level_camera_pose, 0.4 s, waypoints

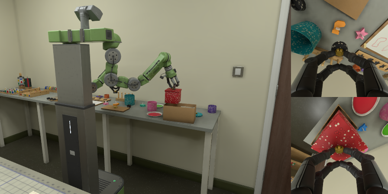R 236 275 1569, 37 91 17, -40 0 92, 19, tips 19 -18 146, 18 17 146, -18 5 141, -18 -5 141. L -310 385 2021, 0 93 37, -100 0 0, 18, tips 18 17 146, 18 -18 146, -18 -5 142, -18 5 141. Base. Camera 544, 0 22 97, 100 0 0
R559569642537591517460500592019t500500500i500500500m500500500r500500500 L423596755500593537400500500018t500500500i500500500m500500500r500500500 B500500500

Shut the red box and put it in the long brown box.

R559569642537591517459500591004t500525488i503464480m500478487r500522487 L422596755500593537400500500004t500475488i500538479m500522487r500479487
